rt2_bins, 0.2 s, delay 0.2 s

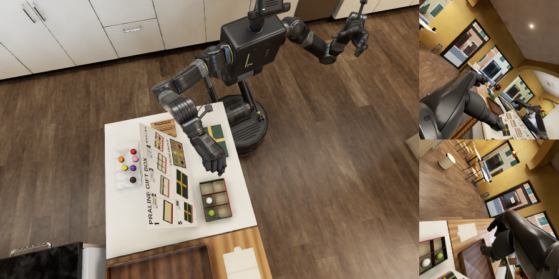R 590 -496 1188, 45 -24 -86, 83 47 30, 23, tips 15 21 124, 15 73 126, 6 44 74, -10 41 65, -21 39 59. L 364 228 1230, 9 -99 6, -96 -10 -24, 96, tips 15 12 123, 21 -106 124, 4 -106 125, -13 -107 122, -28 -104 102. Base. Camera 820 -594 1940, -40 16 -90, 45 89 -4

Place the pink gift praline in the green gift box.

0 125 125 128 129 127 128 194 128 128 128 128 128 128 128 128 128 128 128 128 128 128 128 124 125 130 128 127 128 0 128 128 128 128 128 128 128 128 128 128 128 128 128 128 128 93 114 112
